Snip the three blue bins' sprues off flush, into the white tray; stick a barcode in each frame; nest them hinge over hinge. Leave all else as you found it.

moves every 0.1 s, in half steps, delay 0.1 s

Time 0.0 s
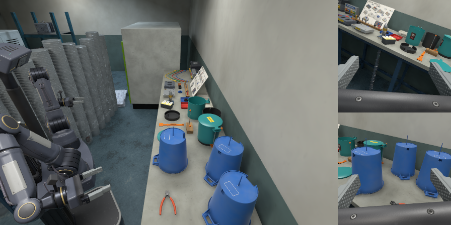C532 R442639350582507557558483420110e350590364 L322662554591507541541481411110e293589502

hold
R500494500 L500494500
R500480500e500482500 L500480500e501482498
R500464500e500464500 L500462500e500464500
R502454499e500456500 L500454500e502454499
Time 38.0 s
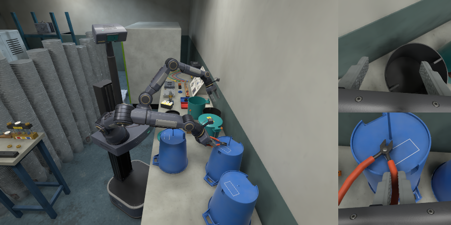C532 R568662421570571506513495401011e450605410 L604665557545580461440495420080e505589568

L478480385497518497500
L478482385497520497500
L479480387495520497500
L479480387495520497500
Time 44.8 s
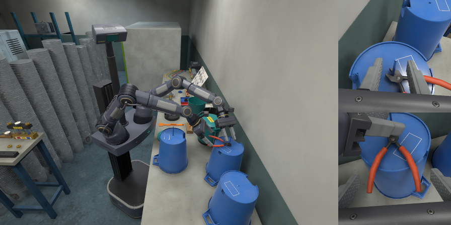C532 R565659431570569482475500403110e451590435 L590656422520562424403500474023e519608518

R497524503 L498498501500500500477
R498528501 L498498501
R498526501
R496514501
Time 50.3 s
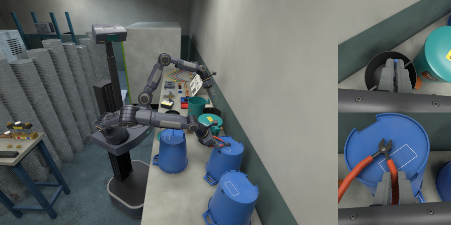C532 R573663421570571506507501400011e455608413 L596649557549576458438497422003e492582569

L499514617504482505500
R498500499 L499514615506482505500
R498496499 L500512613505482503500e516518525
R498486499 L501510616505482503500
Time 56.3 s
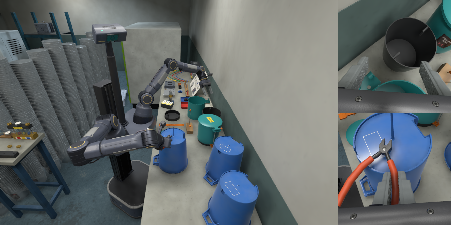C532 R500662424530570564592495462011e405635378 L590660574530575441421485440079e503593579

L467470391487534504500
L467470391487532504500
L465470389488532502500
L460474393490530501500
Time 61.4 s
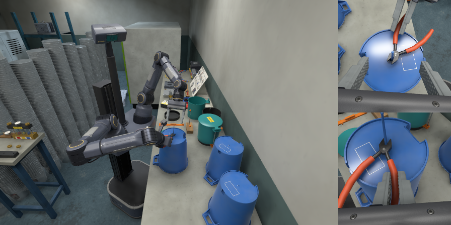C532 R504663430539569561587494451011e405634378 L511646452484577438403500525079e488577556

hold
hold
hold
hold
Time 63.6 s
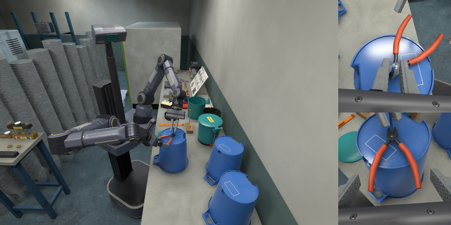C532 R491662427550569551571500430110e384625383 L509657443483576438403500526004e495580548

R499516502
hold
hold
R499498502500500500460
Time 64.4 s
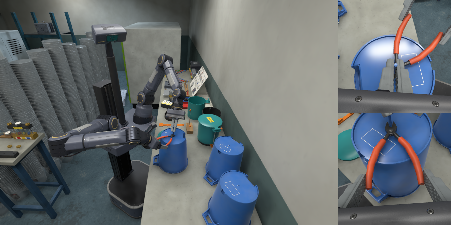C532 R491665427550569552571501430079e384627383 L509657444484577438403500526003e494580548

R501498504500500500490
R501498504500500500527
hold
hold
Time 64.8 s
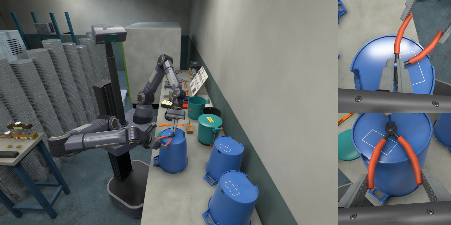C532 R491665427550570552571501430080e384626383 L509657444484577438403500526003e494579548

hold
L499498502
hold
hold
L499496502
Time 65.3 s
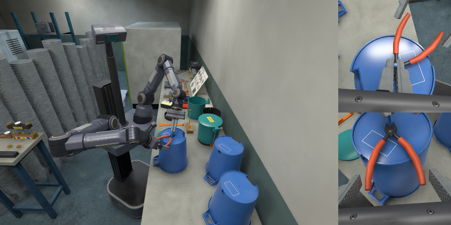C532 R491665427550569552571501430106e384627383 L509657443483576438403500526003e495580548

L499494502
L499492502
hold
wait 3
L499500502500500500540
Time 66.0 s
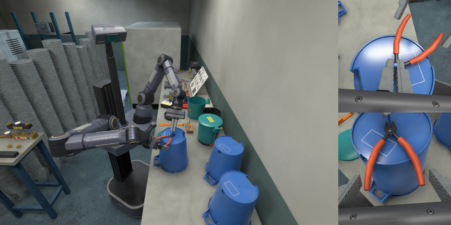C532 R491665427550569552571501430106e384626383 L509656443483576438403500526003e494579548

L499500502500500500540
L499500502500500500540
L499500502500500500540
L499500504500500500540
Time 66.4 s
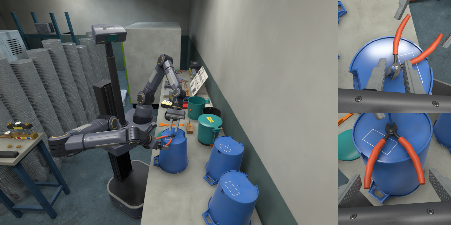C532 R491665427550569552571501430106e384626383 L509656443483577438403500526040e494579547

L499500504500500500540
hold
hold
hold
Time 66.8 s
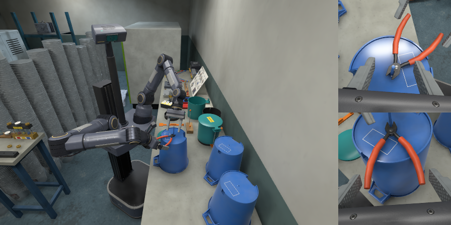C532 R491665427550569552571501430106e384627383 L509657443483577438403500526074e494579548

hold
hold
L500494506
L502488512
L503478518
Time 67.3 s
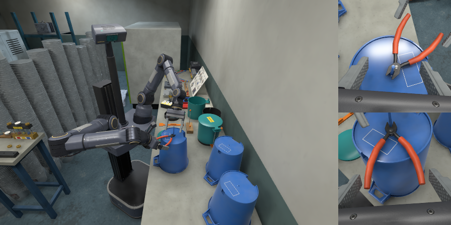C532 R491665427550569552571501430106e384627383 L509656444483577438403500526080e494579548

L504474522
L504476520
L502484514
L500492508
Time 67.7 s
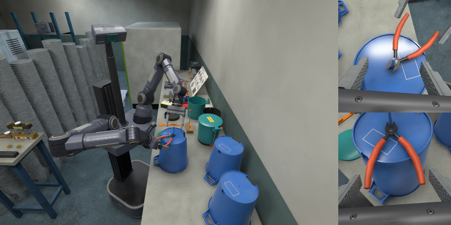C532 R491665427550569552571501430106e384627383 L510651448483577438403500526080e491578552

hold
hold
R499486502 L500494506
R499474502 L502488512
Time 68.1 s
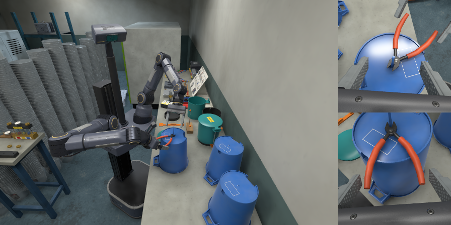C532 R491665427550569552571501430106e384626383 L510651448483577438403500526080e491578552

R499466502 L503480518
R501468504499500498460 L502478520
R506476505498496501460 L501482516
R512486507499490502460 L501488510
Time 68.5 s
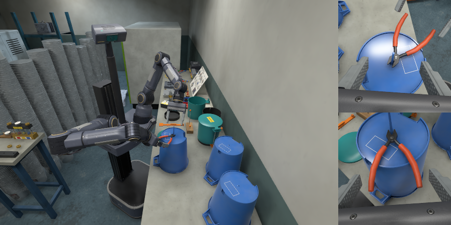C532 R491659427550569552571500430105e385624383 L511647451483577438403500526080e488577555

R523494508497484505460 L500496506
R532500509495478506460
R536500510495474506464
R536500510496474507500 L499498502
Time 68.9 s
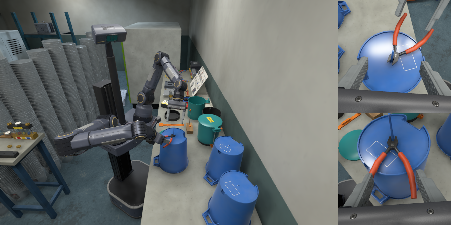C532 R497658428540572556580502440065e399625381 L511646452483577438403500526080e488577556

R533504511495476506500
R526508509497482505500
R516512506497488503500
R507516504498494501500
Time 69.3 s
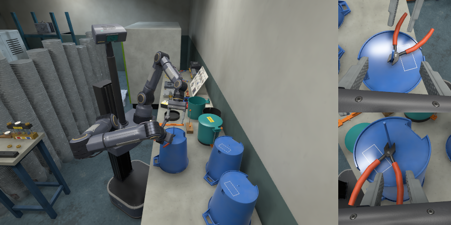C532 R504659430528575560589504454034e412627381 L511646452483577438403500526080e488577556

R501518502
R499520502
R499514502
R498508501
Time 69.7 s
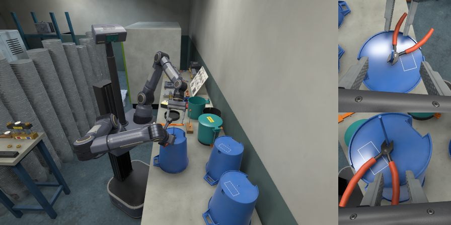C532 R504663430527575560589504455034e412630380 L511646452483577438403500526080e488577556

R498502501
hold
R499500502498500501466
hold
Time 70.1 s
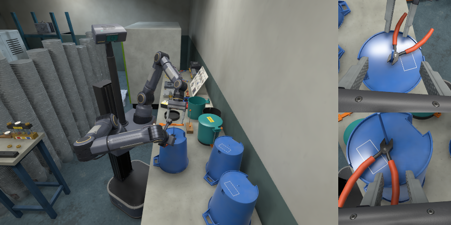C532 R504664430527575560589504455034e412630380 L511646452483577438403500526080e488577556

hold
hold
hold
hold
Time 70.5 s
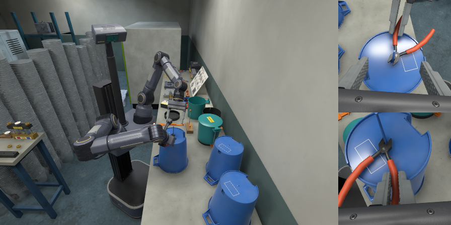C532 R504664430527576560589504455011e412629380 L511646452483577438403500526080e488577556

hold
hold
R498496501
R496494499502498499500
R494490495501498498500
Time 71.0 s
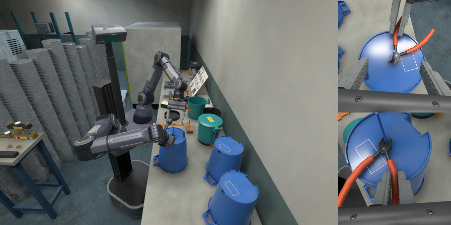C532 R504664430527576560589504455011e412630380 L511646452483577438403500526080e488577556

R488488489502496493500
R483488484501492489500
R482490480502492487500
R483494484503492489500
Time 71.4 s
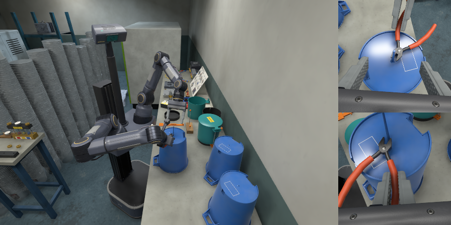C532 R502662427528574562591499459011e407632379 L511646452483577438403500526080e488577556

R488496489502494493500
R494496495
hold
hold
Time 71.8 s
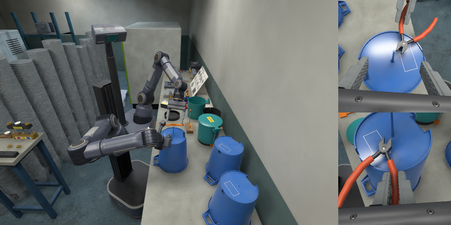C532 R500661424529571563593495462011e406634379 L511646452483577438403500526080e488577556

hold
R502500508
R508500512
R514502519498502501500
R519502521498504501500
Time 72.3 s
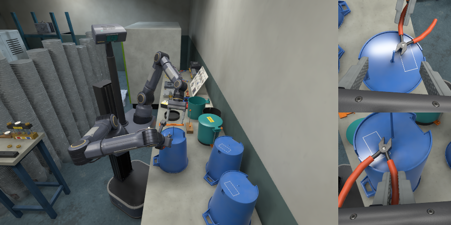C532 R501662426529572563592496462011e408633379 L511646452483577438403500526080e488577556

R517500522498504501500
R513500517
R510500514
R507500510
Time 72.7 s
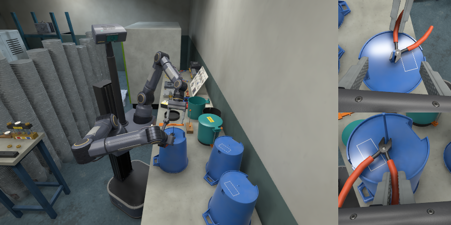C532 R505662430531573562592495460011e411633379 L511646452483577438403500526080e488577556

R502502508
R499504504499504498500
R497504503499508498500
R494502502500510500500
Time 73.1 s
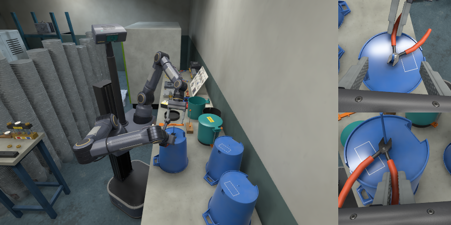C532 R505663431531572561591495459011e411633379 L511646452483577438403500526080e488577556

R494500502500510500500
R494500502498510499500
hold
R499500502496502501500
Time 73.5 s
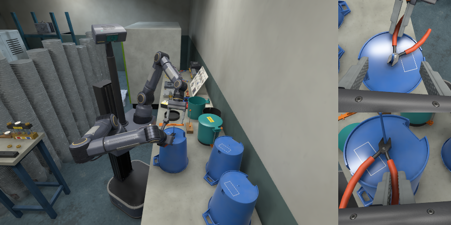C532 R504663431536572559588495453011e407631379 L511646452483577438403500526080e488577556

R499500502497502503500
R499502502497502503513
hold
hold
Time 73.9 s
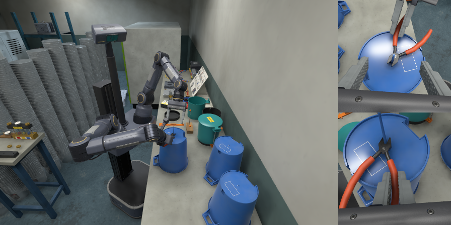C532 R504663431536574558587496451011e407630380 L511646452483577438403500526080e488577556

hold
R499496502 L499498502500500500470
R499488502 L498502499
R499480502500500500540 L497508497
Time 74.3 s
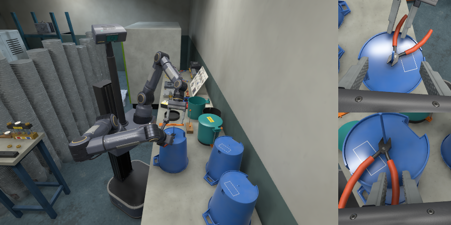C532 R504663431536574557587496451024e407629380 L511646452483577438403500526080e488577556

R496476501500500500540 L496514493
R492476500500504500540 L497516489
R483480499502510499540 L496518487
R472486498504516499540 L496520487
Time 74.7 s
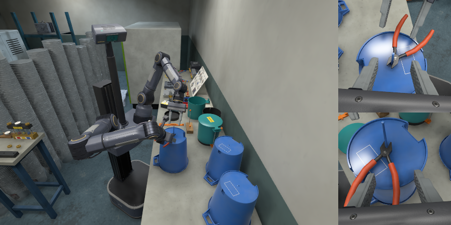C532 R503659431537574557586496449074e405627381 L510650450483577438403500526050e490578553

R465494496506520500529 L494520487
R460496493506522500500e436486509 L494520487499498498485
R463498494506520498500e436486511 L496518487
R465500496506518498500 L497516489500500500472
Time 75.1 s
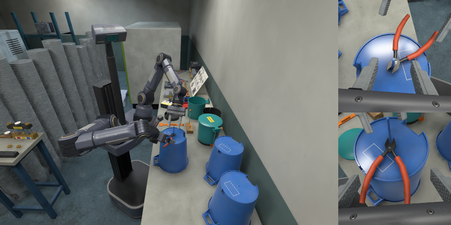C532 R496658429545571553577498437110e391623382 L509654446484577438403500525050e493578550

R474504497504514501500 L498512494
R483508499502510501500 L499508498
R492514500502504499500 L498504501
R496524501 L498500501500500500478
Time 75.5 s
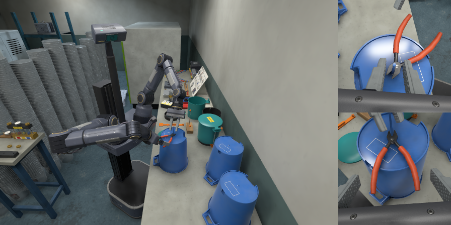C532 R491659428550570551571500430110e385623384 L509657444484577438403500525022e494579548

R501530502
R501528504
R499516504
hold
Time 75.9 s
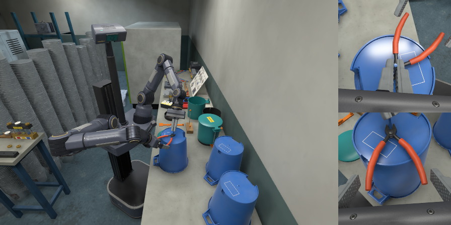C532 R491665428551569551571500430110e385626383 L509657444484577438403500525003e494579548

hold
R498498501500500500460
R498498501500500500460
R499498502500500500460
hold
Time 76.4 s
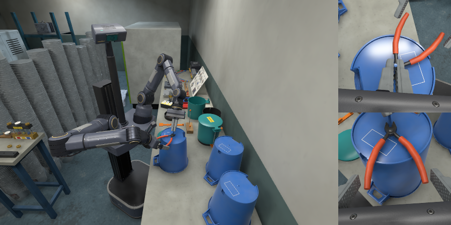C532 R491665428551569551571500430106e385626383 L509657444484577438403500525003e494579548

R499498502500500500460
R499498504500500500490
R501498504500500500527 L499498502498500501500
hold
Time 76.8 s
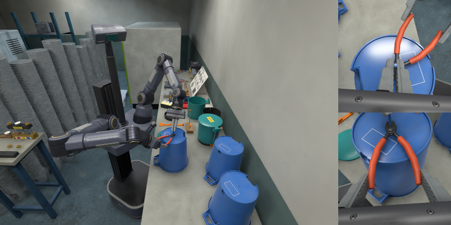C532 R491665428550570551571500430078e384626383 L509657444484577438403500525003e494579548

hold
hold
hold
hold
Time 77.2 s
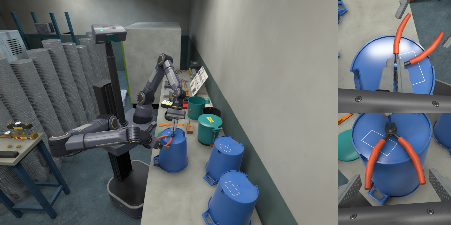C532 R491665428550569551571500430106e385626382 L509657444484576438403500525003e494579548

hold
L499496502
L499494502
hold
L499492502
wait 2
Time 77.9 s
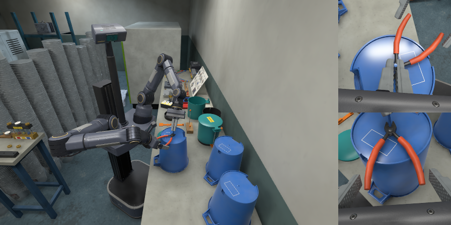C532 R491665428550569551571500430106e385626382 L509656444484577438403500525003e494579548

hold
hold
L499500502
L499502502500500500540
L499502504500500500540
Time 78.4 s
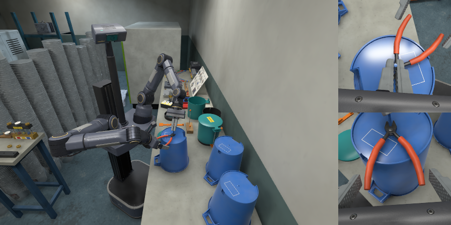C532 R491665428550569551571500430106e385626382 L509656444484576438403500525003e494579548

L499500502500500500540
L499498502500500500540
L499498502500500500540
L499498504500500500540
